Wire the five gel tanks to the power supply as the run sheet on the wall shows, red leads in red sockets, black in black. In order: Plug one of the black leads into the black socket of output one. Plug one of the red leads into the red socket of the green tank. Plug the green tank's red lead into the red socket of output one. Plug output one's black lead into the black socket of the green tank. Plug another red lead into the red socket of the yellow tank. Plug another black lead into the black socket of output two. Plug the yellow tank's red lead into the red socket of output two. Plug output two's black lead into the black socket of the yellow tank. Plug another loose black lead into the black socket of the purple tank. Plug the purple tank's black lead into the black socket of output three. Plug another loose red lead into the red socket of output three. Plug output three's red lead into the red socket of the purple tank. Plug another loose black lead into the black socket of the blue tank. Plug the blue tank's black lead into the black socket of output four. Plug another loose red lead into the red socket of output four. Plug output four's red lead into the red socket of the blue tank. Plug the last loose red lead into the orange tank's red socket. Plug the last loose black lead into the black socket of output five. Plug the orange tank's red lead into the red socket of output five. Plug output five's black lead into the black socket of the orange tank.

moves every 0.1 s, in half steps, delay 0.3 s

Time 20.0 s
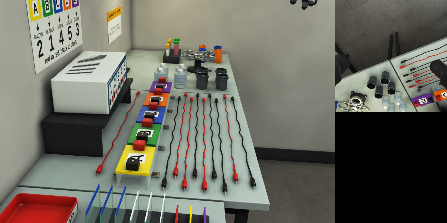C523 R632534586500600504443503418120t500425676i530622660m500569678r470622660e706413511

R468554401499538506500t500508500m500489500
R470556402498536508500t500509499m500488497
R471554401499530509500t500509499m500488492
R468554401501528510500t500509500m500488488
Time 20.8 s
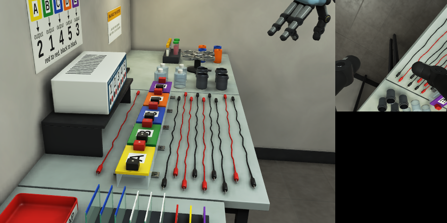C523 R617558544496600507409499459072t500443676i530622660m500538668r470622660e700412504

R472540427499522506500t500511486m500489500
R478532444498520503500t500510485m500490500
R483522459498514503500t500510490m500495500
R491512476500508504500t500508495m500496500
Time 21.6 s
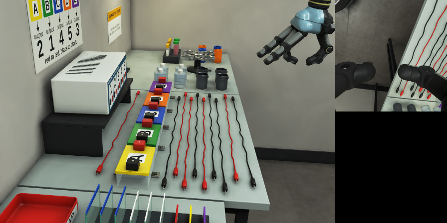C523 R607573517490599510401491486028t500468657i530622660m500519660r470622660e687415501

Rt500506500 B503500498
Rt500505500 B512500494
Rt500500499 B526500487
Rt500502498i500501499m500495497r500501499 B539499480
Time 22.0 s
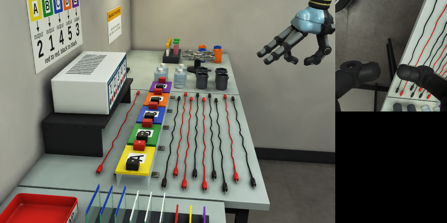C523 R607573517489599509401491486020t500474658i530622660m500518660r470622660e687415501

Rt500501500i500503497m500501500r500503497 B549499474
Rt500502499m500498499 B556499472
Rt500502501i500505496m500503502r500505496 B560498470
Rm500502501 B562498468
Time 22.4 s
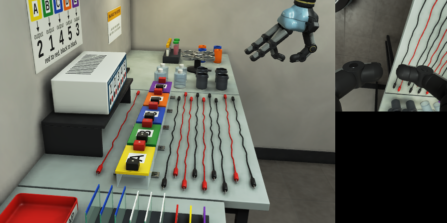C523 R596573526490599510401491490015t500477657i530621660m500516659r470621660e678415505

R501500503i500503497r500503497 B560498471
Rt500501500 B555499474
B546499477
B536499482
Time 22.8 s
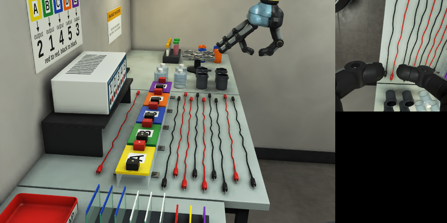C523 R573573549491599511400491500016t500479658i530625657m500518660r470625657e651415521

B523500488
R502498497500500500500
hold
hold
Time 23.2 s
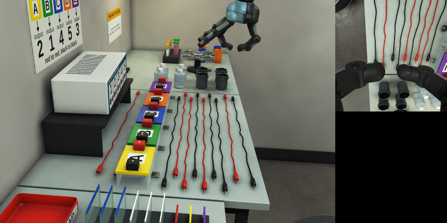C523 R562573562492599511401491506016t500479658i530625657m500518660r470625657e639415529

hold
hold
hold
hold
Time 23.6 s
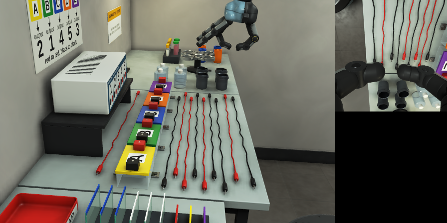C523 R561573562492599511401491506016t500479658i530625657m500518660r470625657e637415531

hold
R505512519
R512526542
R517550569
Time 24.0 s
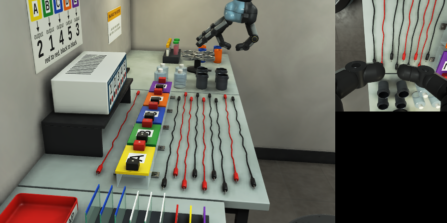C523 R561573562492599511401491506016t500479658i530625657m500518660r470625657e637415531

R520570582
R522582591
R524584592
R526586593
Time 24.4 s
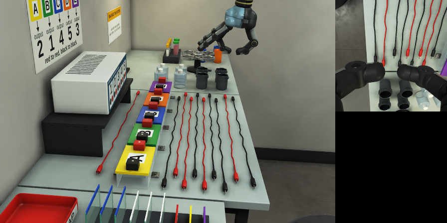C523 R564581573492599511401491506016t500479658i530625657m500518660r470625657e633417536

R527588591
R523590589
R523588582
R518582567502502501500
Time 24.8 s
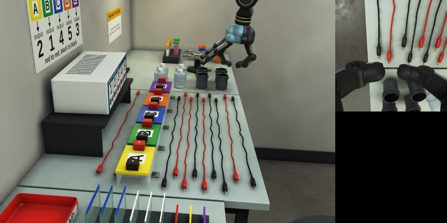C523 R569599593492599510401491506016t500479658i530625657m500518660r470625657e622427554

R513572552
R508558533
R504542516
R502522504
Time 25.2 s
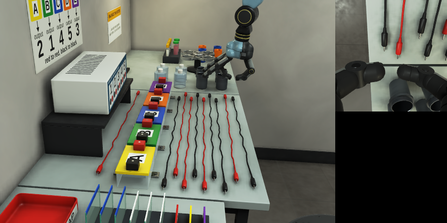C523 R574618609492599510401491507016t500479658i530625657m500518660r470625657e615440573

hold
R500498500
hold
R499502497
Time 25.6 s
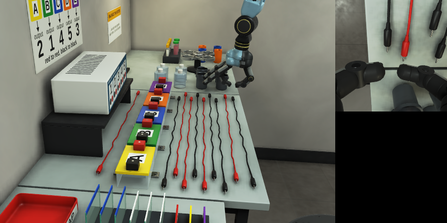C523 R574626612492599511401491507016t500479658i530625657m500518660r470625657e610448579

R500512484
R501524468
R501538456
R500548453501500498500
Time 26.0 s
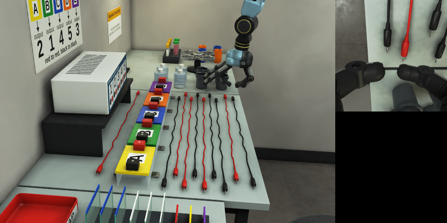C523 R574626612492599511401491507016t500479658i530625657m500518660r470625657e610448579

R499546467
R499536483
R500518496
R501506498
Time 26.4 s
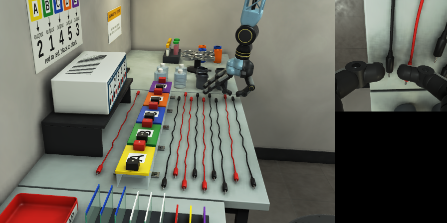C523 R574635603492599511401491507016t500479658i530625657m500518660r470625657e600452575

hold
hold
hold
R500504500
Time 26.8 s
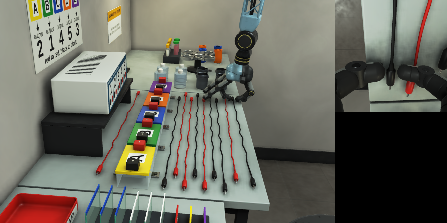C523 R575638602492599511401492507016t500479658i530625657m500518660r470625657e595456574

R500508500
R500512500
R500500500
hold
hold
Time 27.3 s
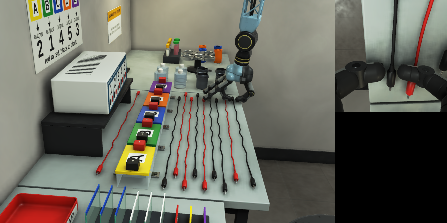C523 R575639602493599511401492507015t500480657i530625657m500518660r470625657e595457574

hold
hold
hold
R498502499t500502501m500497500
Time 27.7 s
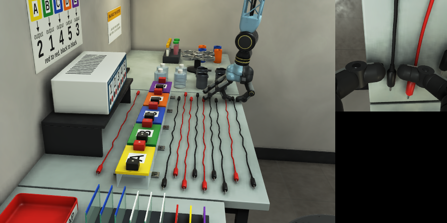C523 R575639602492599511401492507015t500480657i530625656m500518660r470625657e595457574

R497504498t500504501m500495500
Rm500495500
Rt500503501m500495500
R500504500t500498500m500499499
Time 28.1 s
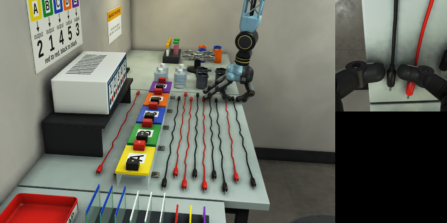C523 R575639601492599511401492507014t500480657i530625656m500518660r470625657e595457574

Rt500505497i500496504m500488493r500496503
Rt500513492i500493506m500477485r500493506
Rt500518489m500472480r500493506
Rt500516491i500493506m500476484r500492506
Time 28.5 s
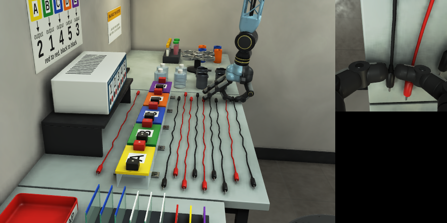C523 R574639601493599511401492507007t500484657i530625656m500514661r470625657e594457574

Rt500514492i500492506m500479487r500492506
Rt500512494i500506494m500481489r500508493
Rt500512493i500513488r500511491
Ri500512489r500512490
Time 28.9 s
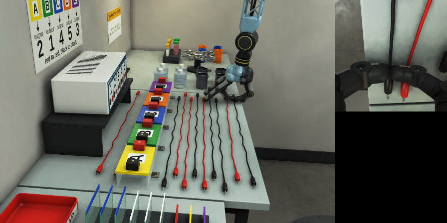C523 R574639601492599511401491507000t500486656i530619662m500508657r470617663e594457574

Ri500504497
Ri500498502r500502498
Ri500497503
hold
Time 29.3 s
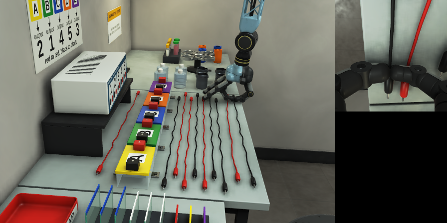C523 R574639601492599511401492507000t500486656i530628653m500508658r470626656e594457574

hold
hold
hold
hold
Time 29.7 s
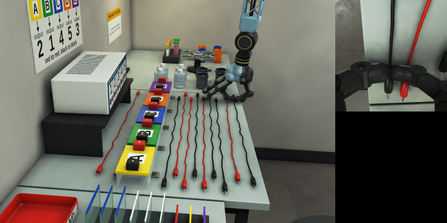C523 R574639601492599511401492507000t500486656i530626656m500508658r470626655e594457574

R497480493500498500500
R492454486498494499500
R482424472497488498500
R470406461495482497500
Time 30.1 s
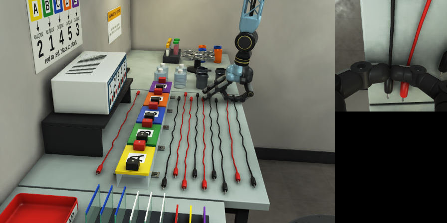C523 R574639601492599511401492507000t500486656i530626656m500508658r470627655e594457574

R456402445495474492500
R446408435496466491500
R435420426496462488500
R427430423495460485500
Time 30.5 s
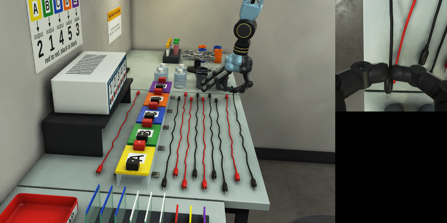C523 R569622594493599508400493496000t500486657i530626656m500508658r470627655e606442566

R420440419492458486500
R416448414488458488500
R414456415484460492500
R412464414477464495500
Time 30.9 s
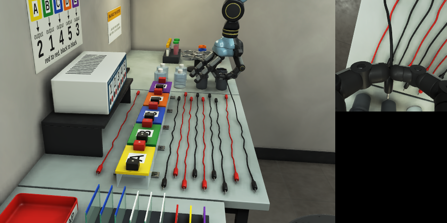C523 R558607580499600505404501472000t500486657i530626656m500508658r470627655e610436559

R412472414472468500500
R411476416469468505500
R412480414467468513500
R412484414465470519500
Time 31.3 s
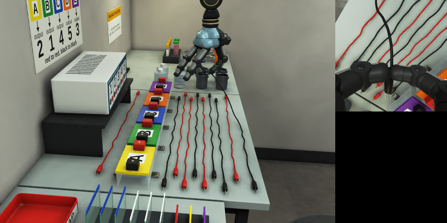C523 R539597562506600495417502444000t500486657i530626656m500508658r470627655e608437560

R414488415466470521500
R415492413468468525500
R413496412472468527500
R416500412473466528500
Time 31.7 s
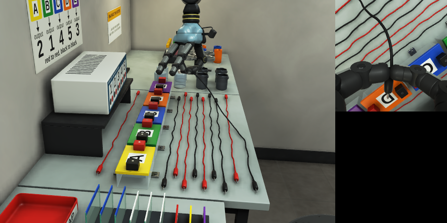C523 R520592543502597474433482428000t500486657i530626656m500508658r470627655e604446570

R416508412475466529500
R416516412480466530500
R417528413482468529500
R421540417483472525500
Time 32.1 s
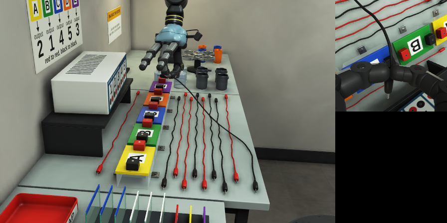C523 R502590523494589455458457420000t500486657i530626656m500508658r470627655e596461581

R436550436487480518500
R451554449492486514500
R471548464495492509500
R482540480497498505500
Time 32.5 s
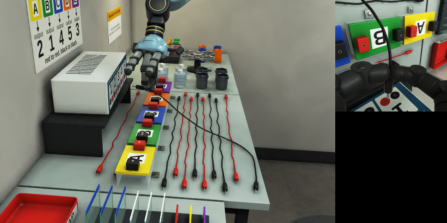C523 R482597503491580441490440421000t500486657i530626656m500508658r470627655e580487584

R491524492
hold
hold
hold
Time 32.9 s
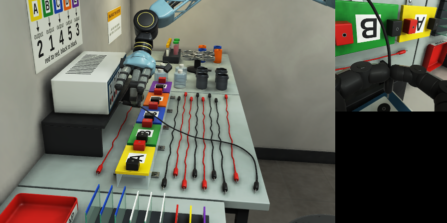C523 R477605497491578438497437422000t500486657i530626656m500508658r470627655e575495583

hold
R497498501
R495496504
R491496506
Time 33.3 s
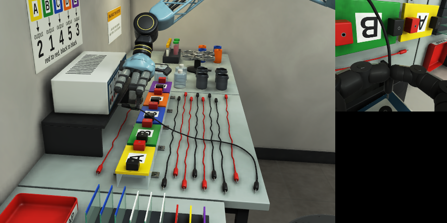C523 R476606496490577438497437422000t500486657i530626656m500508658r470627655e575496583

R490494508
R490494505
R492496505
R492496505
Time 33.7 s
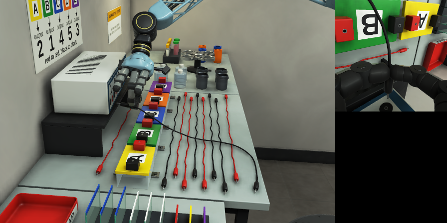C523 R475606497490577438497437422000t500486657i530626656m500508658r470627655e575496583

R491496506
R491498504
R491502499
R490504497
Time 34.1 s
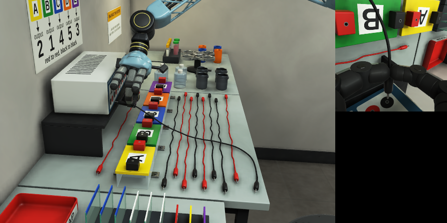C523 R473605498490577438497437422000t500486657i530626656m500508658r470627655e574497583

R490502497
R492502498
R494500499
R496498502
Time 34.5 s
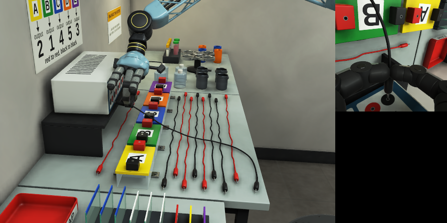C523 R471605498490577438497437422000t500486657i530626656m500508658r470627655e573498582

R499492506
R498490508
R498490508
R499488509
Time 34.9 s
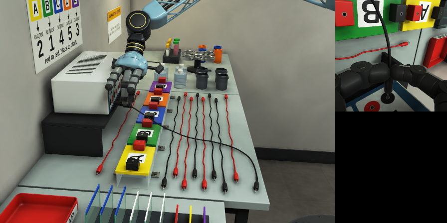C523 R470605499490577438497437422000t500486657i530626656m500508658r470627655e573499581

R498488511
R495488509
R491490506501500503500
R488494504
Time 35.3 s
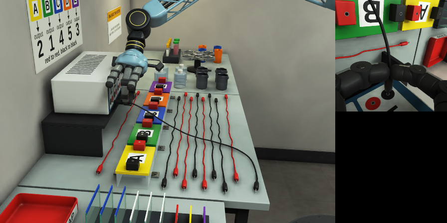C523 R470603500490577438497437422000t500486657i530626656m500508659r470627655e573498582

R484496504
R482496503
R482496503
R481496505
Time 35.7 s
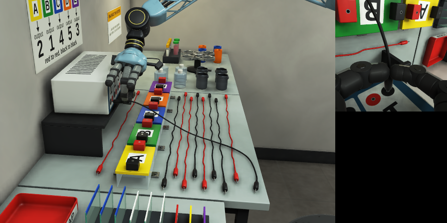C523 R469603500490578438498437422000t500486657i530626656m500508659r470627655e573498582

hold
hold
hold
hold
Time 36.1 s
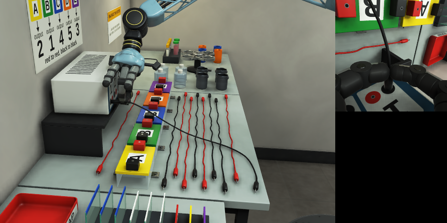C523 R467603500490578438498437422000t500486657i530626656m500508659r470627655e572499580

R494494506
Rt500499500i500499501m500506501r500498502
R497496505t500495500m500511501
R500496504t500490500m500517501
R503500499t500485502m500516501
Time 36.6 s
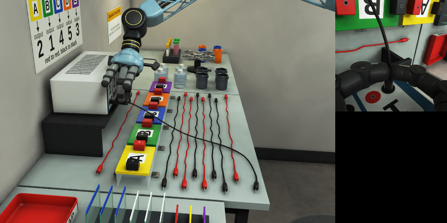C523 R467603500490578438498437422000t500486658i530626656m500508659r470627655e571500580

Rt500487501m500511500
Rt500489500m500509500
R503500499t500490501m500508500
R502498501t500493501
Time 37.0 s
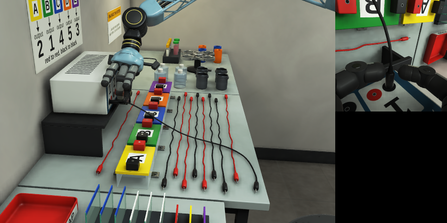C523 R467603500489578438498437422025t500475659i530625657m500524660r470625657e572499581

R502494504t500496500
R502490508
R507480511
R518468513502502497500
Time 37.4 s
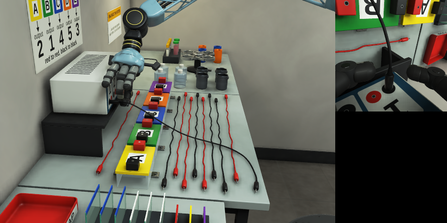C523 R467603500489578438498437422044t500465659i530625657m500533660r470625657e572499581

R533452522504506493500
R547436542506512490500
R554428565509516485500
R551434585512520479500
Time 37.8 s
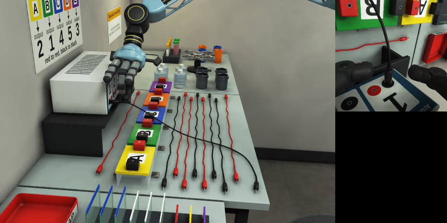C523 R469599502490578438497438422045t500465658i530625657m500533660r470625657e574495582

R541448598516522477500
R535462608520524475500
R529474614520526475500e527452486
R523482617518530478500
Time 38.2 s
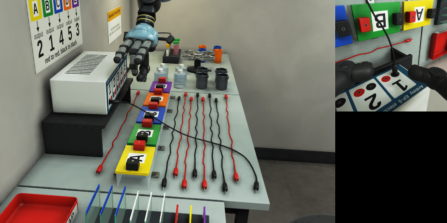C523 R480584518491584446478446419046t500465658i530625657m500533660r470625657e588473583

R519490624514532481500
R516494624511532481500
R517500623509534485500
R515504621508538486500
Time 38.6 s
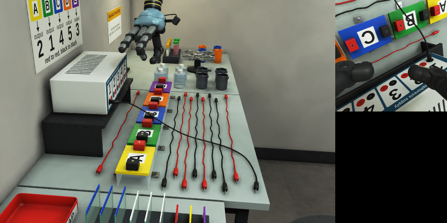C523 R486579540495591458457460419046t500465658i530625657m500533660r470625657e593465581

R514506623507540488500
R512510624509540489500
R508514622513540489500
R501516618515542490500
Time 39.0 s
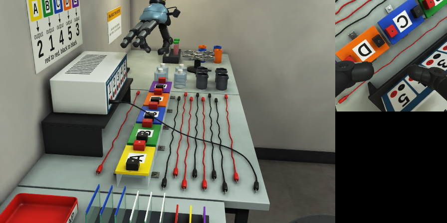C523 R490579567496594465432472432046t500465658i530625657m500533660r470625657e596463583

R484520612518542490500
R464530602522542490500
R441542581524538491500
R420554552524530496500
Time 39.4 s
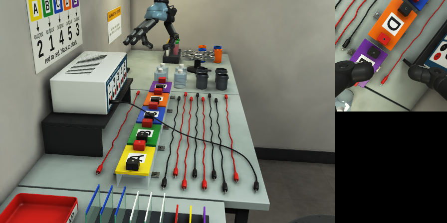C523 R491582593494596474413482455046t500465658i530625657m500533660r470625657e597465585

R413570532521524496500
R421586515517518499500
R440594506513512501500
R463590499509508501500
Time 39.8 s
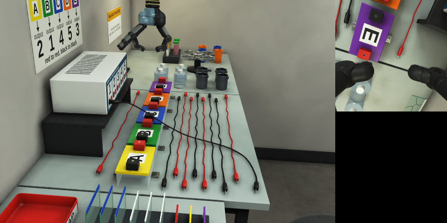C523 R480590612496599490402494479046t500465658i530625657m500533660r470625657e584477581

R480576495
R490560494
R497536493
R500516496
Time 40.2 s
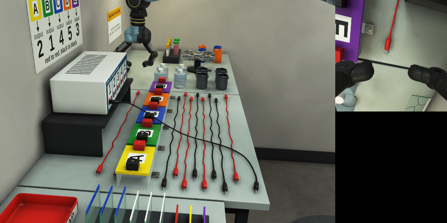C523 R468609615497600499401497490046t500465658i530625657m500533660r470625657e570497577

hold
hold
Rt500498506
Rt500515504
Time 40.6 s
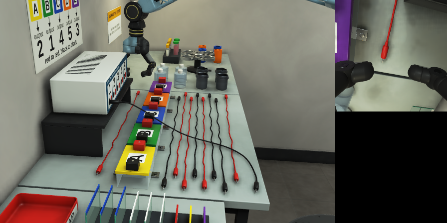C523 R466618614497600499401497490046t500465658i530625657m500533660r470625657e568502576

Rt500513506
Rt500516503
Rt500517501
Rt500518499
hold
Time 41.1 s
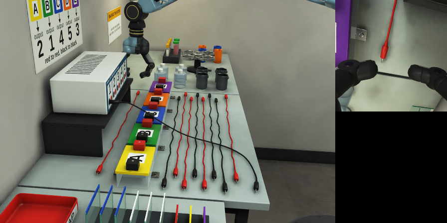C523 R466618614496600500401496490036t500474664i530625657m500533660r470625657e568502576

Rt500508499
Rt500503500
Rt500501501
hold
